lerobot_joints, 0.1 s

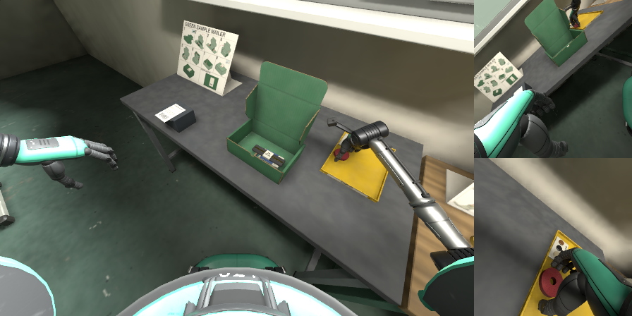R joints 19 43 -12 94 14 -75 56, 531 -428 798, 0 0 -100, 74 -67 0, 66, tips 15 6 124, 21 87 125, 4 88 126, -12 88 121, -27 89 109. L joints -37 56 52 128 93 -76 -34, 335 364 956, -1 0 -100, -71 70 1, 66, tips 15 -6 124, 21 -88 125, 4 -88 125, -13 -89 121, -27 -91 109. Torso joints 261. Base. Head 0 47. Camera 124 0 1306, 60 0 -80, 0 -100 0
{"right_j1.pos": 19.0, "right_j2.pos": 42.6, "right_j3.pos": -12.2, "right_j4.pos": 93.6, "right_j5.pos": 14.2, "right_j6.pos": -75.1, "right_j7.pos": 55.9, "right_grip.pos": 69, "right_thumb_x.pos": 14.9, "right_thumb_y.pos": 6.0, "right_thumb_z.pos": 124.5, "right_index_x.pos": 21.0, "right_index_y.pos": 87.5, "right_index_z.pos": 125.3, "right_middle_x.pos": 4.1, "right_middle_y.pos": 87.5, "right_middle_z.pos": 125.5, "right_ring_x.pos": -12.3, "right_ring_y.pos": 88.4, "right_ring_z.pos": 121.3, "right_little_x.pos": -26.8, "right_little_y.pos": 88.6, "right_little_z.pos": 109.4, "left_j1.pos": -37.5, "left_j2.pos": 56.5, "left_j3.pos": 52.0, "left_j4.pos": 128.2, "left_j5.pos": 93.4, "left_j6.pos": -76.2, "left_j7.pos": -33.7, "left_grip.pos": 69, "left_thumb_x.pos": 15.4, "left_thumb_y.pos": -6.2, "left_thumb_z.pos": 124.2, "left_index_x.pos": 21.2, "left_index_y.pos": -87.6, "left_index_z.pos": 125.5, "left_middle_x.pos": 4.1, "left_middle_y.pos": -87.8, "left_middle_z.pos": 125.0, "left_ring_x.pos": -12.7, "left_ring_y.pos": -88.5, "left_ring_z.pos": 121.5, "left_little_x.pos": -27.3, "left_little_y.pos": -90.6, "left_little_z.pos": 108.7, "t1.pos": 260.9, "forward.pos": 0.0, "left.pos": 0.0, "turn_left.pos": 0.0, "pan.pos": 0.0, "tilt.pos": 46.9}

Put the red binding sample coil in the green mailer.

{"right_j1.pos": 19.1, "right_j2.pos": 42.6, "right_j3.pos": -12.2, "right_j4.pos": 93.4, "right_j5.pos": 14.4, "right_j6.pos": -75.1, "right_j7.pos": 55.8, "right_grip.pos": 63, "right_thumb_x.pos": 14.9, "right_thumb_y.pos": 11.0, "right_thumb_z.pos": 124.5, "right_index_x.pos": 21.0, "right_index_y.pos": 82.5, "right_index_z.pos": 125.3, "right_middle_x.pos": 4.1, "right_middle_y.pos": 82.7, "right_middle_z.pos": 125.6, "right_ring_x.pos": -12.3, "right_ring_y.pos": 83.4, "right_ring_z.pos": 121.3, "right_little_x.pos": -27.8, "right_little_y.pos": 85.6, "right_little_z.pos": 109.4, "left_j1.pos": -37.4, "left_j2.pos": 56.5, "left_j3.pos": 52.0, "left_j4.pos": 128.2, "left_j5.pos": 93.3, "left_j6.pos": -76.2, "left_j7.pos": -33.7, "left_grip.pos": 69, "left_thumb_x.pos": 15.4, "left_thumb_y.pos": -6.1, "left_thumb_z.pos": 124.2, "left_index_x.pos": 21.2, "left_index_y.pos": -87.7, "left_index_z.pos": 125.5, "left_middle_x.pos": 4.1, "left_middle_y.pos": -88.0, "left_middle_z.pos": 125.0, "left_ring_x.pos": -12.7, "left_ring_y.pos": -88.7, "left_ring_z.pos": 121.5, "left_little_x.pos": -27.3, "left_little_y.pos": -90.6, "left_little_z.pos": 108.7, "t1.pos": 260.9, "forward.pos": 0.0, "left.pos": -0.2, "turn_left.pos": 0.0, "pan.pos": 0.0, "tilt.pos": 46.8}
